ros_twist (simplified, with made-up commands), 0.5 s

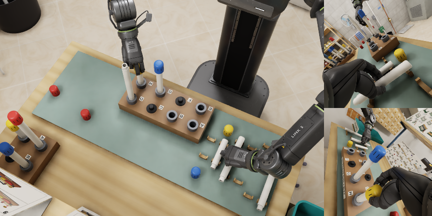R 453 -239 178, 0 0 -100, 76 65 0, 26, tips 12 17 104, 20 55 105, 4 56 105, -8 36 47, -18 35 43. L 566 165 51, -8 -9 -99, 1 100 -9, 16, tips 12 -24 104, 20 -52 105, 6 -53 105, -8 -36 47, -18 -35 43. Base. Camera 996 155 1155, -40 -23 -89, -45 89 -3

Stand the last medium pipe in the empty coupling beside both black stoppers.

right_twist: {linear: {x: -0.001, y: -0.002, z: 0.036}, angular: {x: 0.00, y: 0.00, z: 0.00}}
right_gripper: {position: 0.043}
right_thumb: {thumb_x: 0.000, thumb_y: -0.014, thumb_z: 0.000}
right_index: {index_x: 0.000, index_y: 0.021, index_z: 0.000}
right_middle: {middle_x: 0.002, middle_y: 0.020, middle_z: 0.000}
right_ring: {ring_x: 0.000, ring_y: -0.004, ring_z: 0.010}
right_little: {little_x: -0.001, little_y: -0.001, little_z: 0.005}
left_twist: {linear: {x: -0.031, y: -0.080, z: 0.109}, angular: {x: -0.15, y: -0.66, z: -0.17}}
left_gripper: {position: 0.001}
left_thumb: {thumb_x: 0.000, thumb_y: 0.011, thumb_z: 0.002}
left_index: {index_x: 0.000, index_y: -0.005, index_z: 0.000}
left_middle: {middle_x: -0.001, middle_y: -0.002, middle_z: 0.001}
left_ring: {ring_x: 0.000, ring_y: 0.000, ring_z: 0.000}
left_little: {little_x: 0.000, little_y: 0.000, little_z: 0.000}
cmd_vel: {linear: {x: 0.000, y: 0.000}, angular: {z: 0.000}}
